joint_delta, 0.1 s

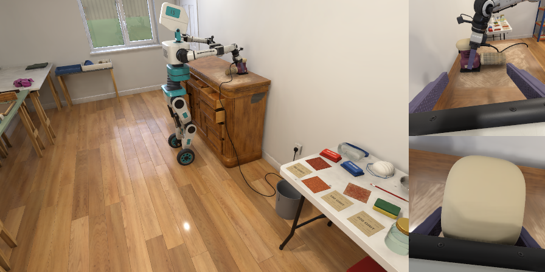R joints 95 17 -100 59 -95 69 43, 682 -131 977, 36 1 -93, 2 -100 0, 98. L joints 103 48 -115 69 -1 61 -93, 593 152 1124, 16 -94 -31, -99 -17 -1, 128. Torso joints 386. Base. Camera -571 -2288 1669, 30 80 -52, 93 -37 -4

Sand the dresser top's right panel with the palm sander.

R479521496491506490471490 L498493500490501503501500 T499
